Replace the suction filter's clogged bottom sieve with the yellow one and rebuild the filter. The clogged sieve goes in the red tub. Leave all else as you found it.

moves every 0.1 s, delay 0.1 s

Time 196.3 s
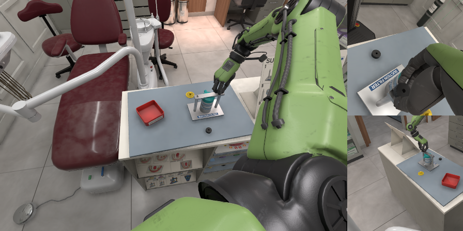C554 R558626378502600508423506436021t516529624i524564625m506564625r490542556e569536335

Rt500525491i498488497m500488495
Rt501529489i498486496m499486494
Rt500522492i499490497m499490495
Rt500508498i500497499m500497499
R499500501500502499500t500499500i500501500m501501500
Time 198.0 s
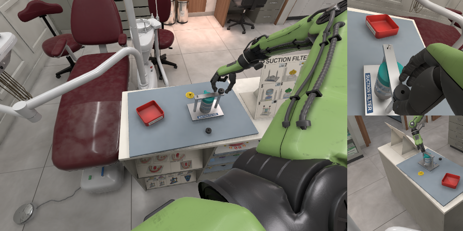C554 R557626379495597477409505540035t516522624i524572626m507572625r490540566e585536326

hold
hold
hold
Rt499503501i500495500m500495500
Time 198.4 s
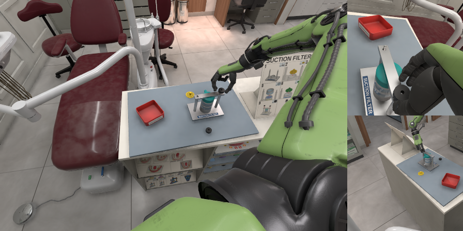C554 R557625379493597476410505544035t516522624i524572626m507572626r490540566e586536325

Rt499504501i500494500m500494500
R500500500500499499500t500505500i500494500m500494500
Rt500502499i500498499m500499499
R499499499501499500500t501512497i499494498m500495498r500500499
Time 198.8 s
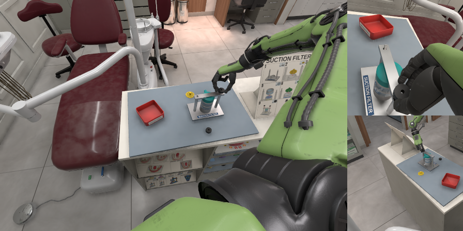C554 R558625379494597476410505543025t515526625i524566626m507566626r490540566e586536325

R499499499501499500500t502523493i498490497m499490496r500500497
R499499500501498499500t504535486i498484495m499484494
R499499500501496499500t506544477i497479491m499482491r500500497
R498499500504489498500t505539481i497481492m499485492r500500497
